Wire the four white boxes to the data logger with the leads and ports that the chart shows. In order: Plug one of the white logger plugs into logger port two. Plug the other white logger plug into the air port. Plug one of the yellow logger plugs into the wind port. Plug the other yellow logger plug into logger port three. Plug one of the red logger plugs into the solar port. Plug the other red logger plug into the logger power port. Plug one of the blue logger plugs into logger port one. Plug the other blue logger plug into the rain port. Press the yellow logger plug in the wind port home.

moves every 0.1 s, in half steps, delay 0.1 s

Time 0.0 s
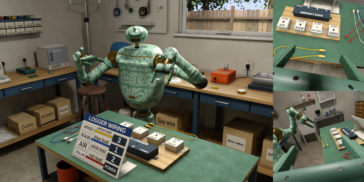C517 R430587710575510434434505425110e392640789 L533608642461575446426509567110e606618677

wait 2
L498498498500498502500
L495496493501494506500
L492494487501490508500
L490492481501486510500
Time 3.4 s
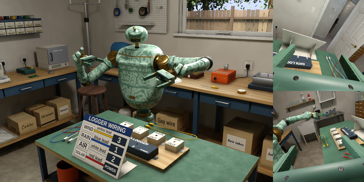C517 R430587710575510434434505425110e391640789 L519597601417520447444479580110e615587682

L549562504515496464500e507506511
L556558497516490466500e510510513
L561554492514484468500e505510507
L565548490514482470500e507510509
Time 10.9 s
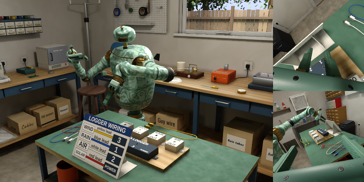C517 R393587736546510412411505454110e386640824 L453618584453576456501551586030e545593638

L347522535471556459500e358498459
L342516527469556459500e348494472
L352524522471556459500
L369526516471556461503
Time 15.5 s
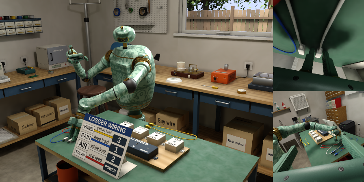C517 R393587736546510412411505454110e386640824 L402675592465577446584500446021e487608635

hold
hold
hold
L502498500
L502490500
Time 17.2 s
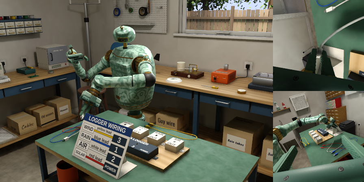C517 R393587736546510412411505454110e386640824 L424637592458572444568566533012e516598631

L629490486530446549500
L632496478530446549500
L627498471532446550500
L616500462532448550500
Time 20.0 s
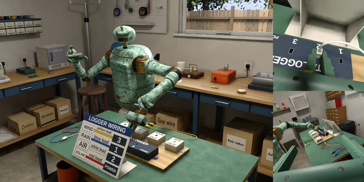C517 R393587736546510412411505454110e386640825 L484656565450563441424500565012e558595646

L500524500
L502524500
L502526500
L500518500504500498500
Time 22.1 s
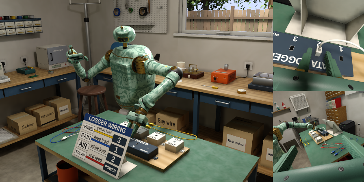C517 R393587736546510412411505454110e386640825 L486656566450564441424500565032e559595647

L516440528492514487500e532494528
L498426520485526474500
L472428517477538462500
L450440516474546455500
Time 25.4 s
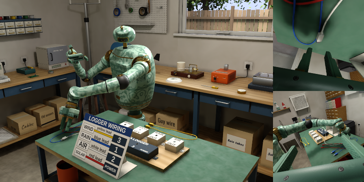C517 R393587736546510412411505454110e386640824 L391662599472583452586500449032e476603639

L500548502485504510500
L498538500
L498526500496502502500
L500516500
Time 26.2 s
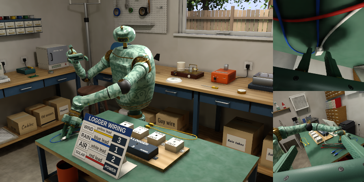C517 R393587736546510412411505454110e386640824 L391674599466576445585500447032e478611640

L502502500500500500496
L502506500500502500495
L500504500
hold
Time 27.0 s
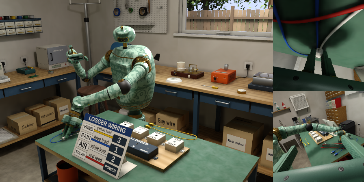C517 R393587736546510412411505454110e386640824 L391674599465576446584500446015e478611640

hold
L502496502
L502484502
L502472500
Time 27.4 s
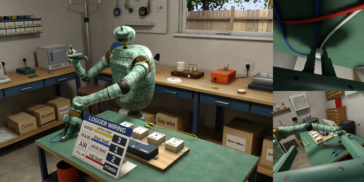C517 R393587736546510412411505454110e386640824 L391674599465576446584500446015e478611640

L500466500
L500466500
L500478500
hold
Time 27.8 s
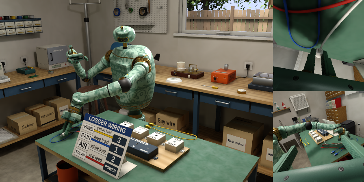C517 R393587736546510412411505454110e386640824 L391667599465576446584500446015e479608639

hold
hold
L500490502
L504478502502498502500
L519458504509488505500
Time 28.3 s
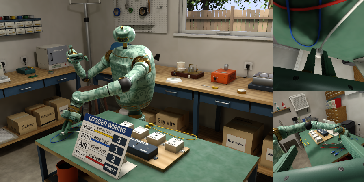C517 R393587736546510412411505454110e386640824 L391666599465576446584500446015e479607638

L539446505518476512500
L562444511529462523500
L582450514540450529500
L590452515544444531500
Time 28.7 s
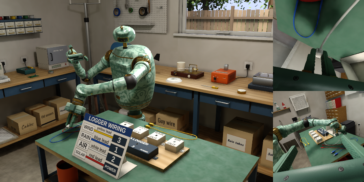C517 R393587736546510412411505454110e386640824 L401655600466581451592518467015e488602634

L591454517544442531500
L591456517544442531500
L593458517546440531500
L595462517546440529500
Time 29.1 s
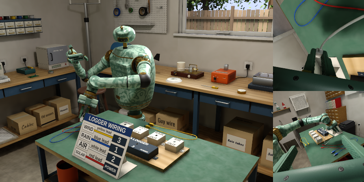C517 R393587736546509412411505454110e386640824 L420645603464586464589543517015e509599630

L595464517545440525500
L597470519545440523500
L599474518547438521500
L603482518549438518500
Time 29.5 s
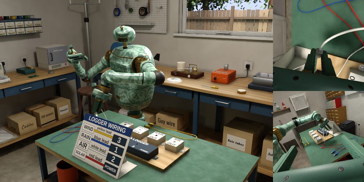C517 R393587736546510412411505454110e386640824 L441638607461589477561544566015e530597633

L605486518548438516500
L607490515546436513500
L606492511543434509500
L605496499539432507500
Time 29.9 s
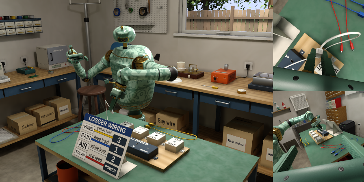C517 R393587736546510412411505454110e386640824 L463636610459590489518520596015e551593641

L603498490535428504500e567490552
L602500474526426499500e550492544
L596500460517424494500e534490534
L591502449508424487500e519490520
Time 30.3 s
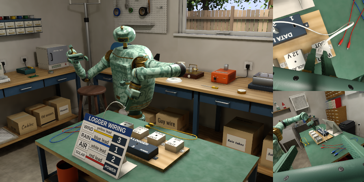C517 R393587736546510412411505454110e386640824 L485636606463592488465498594015e565589651

L587502439502424482500e507492507
L585502433496422480500e498492498
L584502429492422481500e491494491
L584500429486424482500
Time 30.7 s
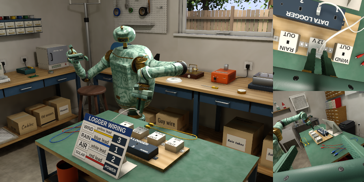C517 R393587736546510412411505454110e386640824 L504636592485595474419503559015e567588654

L584500429482424484500
L584500429476426487500
L582498430471426489500
L580498432467428490500
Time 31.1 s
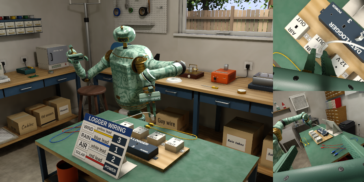C517 R393587736546510412411505454110e386640824 L521636577513591460402516506015e565587652

L581500434465430492500
L577508438461430493500
L572518443459432493500
L557538455459442493500
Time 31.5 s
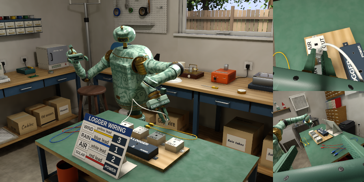C517 R393587736546510412411505454110e386640824 L538638563540578452414515451015e560588648

L541554469463452494500
L522550483471468497500
L509534493482482498500
L502516500
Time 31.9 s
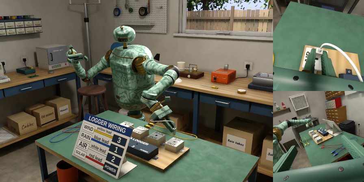C517 R393587736546510412411505454110e386640824 L546648557557565451434501425015e554592643

L502504500498498500500
L500500500
hold
hold
hold
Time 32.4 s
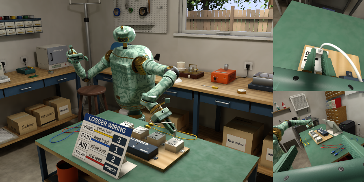C517 R393587736546510412411505454110e386640824 L546649557558564451435500424015e553593642

hold
L498500500
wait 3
L502506500
L502512500
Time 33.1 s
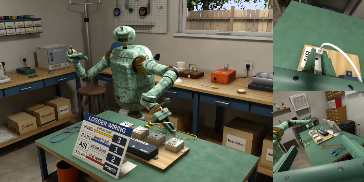C517 R393587736546510412411505454110e386640824 L546649557558564451435500424015e553593642

L502520500
L502524500
L502524500
L502522502
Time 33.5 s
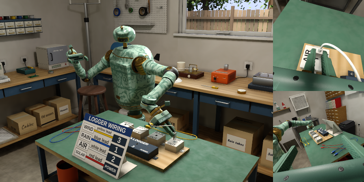C517 R393587736546510412411505454110e386640824 L546653557558564450435500424015e551594641

L500520500
L500518500
L500520502
L500522502
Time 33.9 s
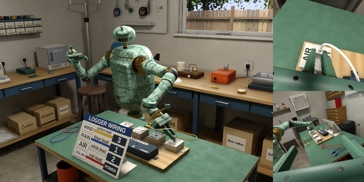C517 R393587736546510412411505454110e386640824 L546657557559564450435500424015e550595641

L500524502
L500524502
hold
hold
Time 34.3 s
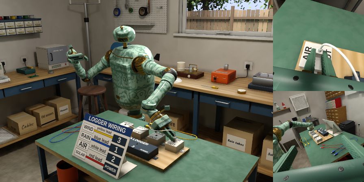C517 R393587737546509412411505454110e386640824 L546659557559563449435499424015e550596640

L500512500
L500506500
hold
hold
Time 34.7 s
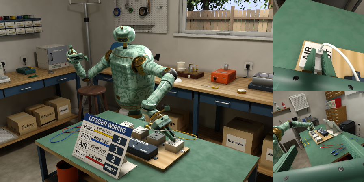C517 R393587736546510412411505454110e386640824 L546659557559563450435500424015e550596640

hold
L500502502
L500498502
L500496502
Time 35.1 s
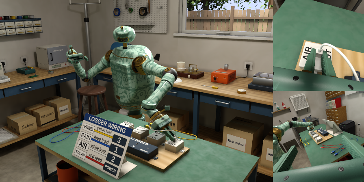C517 R393587736546510412411505454110e386640824 L546659557559564450435500424015e550596640

L500496502500500500517
L500496502500500500500
L500498502
hold
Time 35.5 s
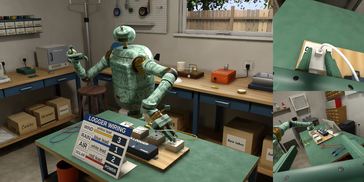C517 R393587736546510412411505454110e386640824 L546658557558564450435500424032e550595640

L500500500
L495492505
L487484512
L476470521
L469456528502500504500
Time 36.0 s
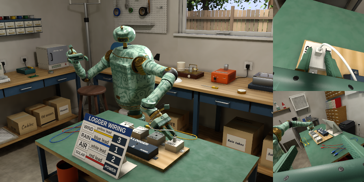C517 R393587736546510412411505454110e386640824 L545657558558564450435500424032e551595641

L471438530510498513500
L478424535517498524500
L478432565529498539500e543456535
L472448598538498550500e552456546
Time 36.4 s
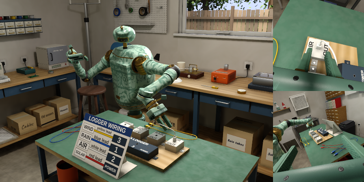C517 R393587736546510412411505454110e386640824 L539644564552572455436499423032e556590644

L464470619541498554500e555470552
L461490628539496554500e555484556
L461508630538496550500e551498556
L461518626540498548500e549512557
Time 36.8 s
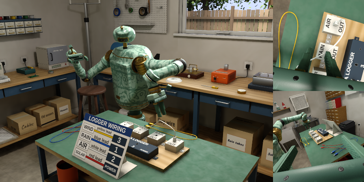C517 R393587736546510412411505454110e386640824 L532638588521595479437497422032e567583655

L460528618540498548500e542524551
L463538611538496546500e538530550
L468550603535496542500e534538548
L475558596533498538500e530540547
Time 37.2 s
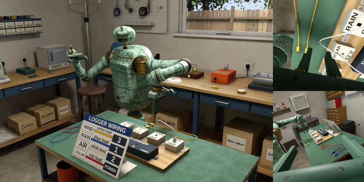C517 R393587736546510412411505454110e385640824 L524644613488599506440497420032e577588666

L484560588528498535500e526540547
L493554579524498531500e522534546
L501538562519498524500e517528540
L507524541512500515500
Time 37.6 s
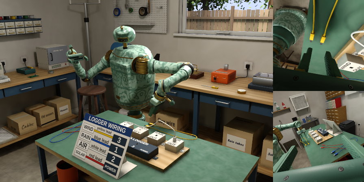C517 R393587736546510412411505454110e386640824 L521656632464590525441499419032e583596676

L505512522
L501504508502500502500
hold
hold
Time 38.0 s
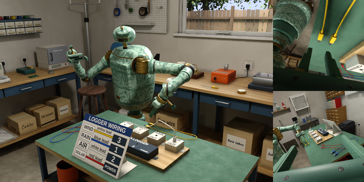C517 R393587736546510412411505454110e385640824 L522660638458586530441500419032e584598680

hold
hold
L502498500
hold
L502500500
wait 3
L500510500502500504500
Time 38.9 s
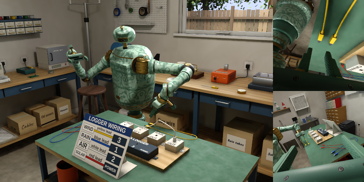C517 R393587736546510412411505454110e385640824 L522660638458586530441500419032e584598680

L500522500505502507500
L500540500510502513500
L500552500512504517500
L498550502510502515500
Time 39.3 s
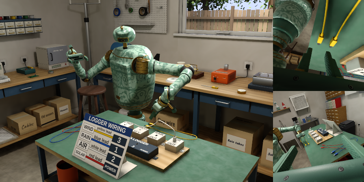C517 R393587736546510412411505454110e385640824 L522665638454582534440500420032e584600679

L497542504507502507500e493524489
L497528504502500502500
L498516500
L500506500
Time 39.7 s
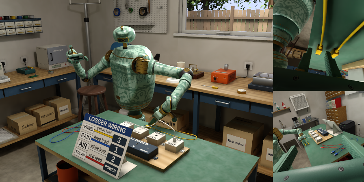C517 R393587736546510412411505454110e385640824 L521674638449577539439501421032e582605676

hold
hold
L500504502500502500490
L498508502500502502489
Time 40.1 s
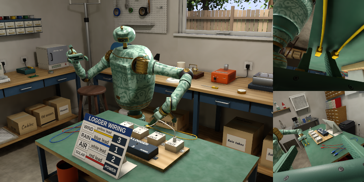C517 R393587736546510412411505454110e385640824 L521675638449577539439500421032e582605675

hold
L500502502500500500479
hold
hold
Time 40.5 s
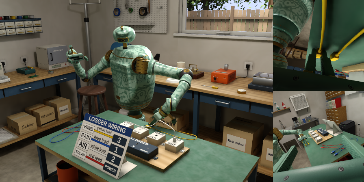C517 R393587736546510412411505454110e385640824 L521676639449576540439500421012e581605675

hold
L500498500
L500490500
L500478500498502500500
L492456497491504505500
L481432492481510512500e511492523
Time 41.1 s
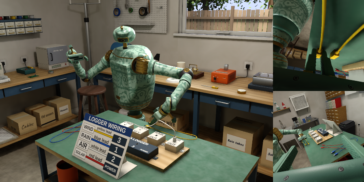C517 R393587736546510412411505454110e385640824 L521674639449577539438500421012e582604676

L462412486466518522500e512502529
L443398479450528534500e510514529
L432396474442532537500e504524520
L426400473440532537500
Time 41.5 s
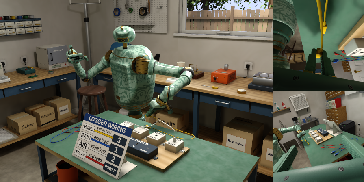C517 R393587736546510412411505454110e385640824 L513656636442577527431471434012e584604681

L418414470438530536500
L407428467436528534500e483540478
L399448464435526528500e475540463
L399470462436524520500e472530455
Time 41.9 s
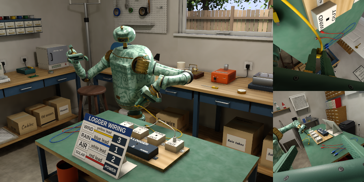C517 R393587736546510412411505454110e385640824 L496637630427568509432432473012e582610679

L415494464432522506500e475510457
L437512465429520493500e484494466
L466526470427518481500e489486477
L487534473430514470500e498476486
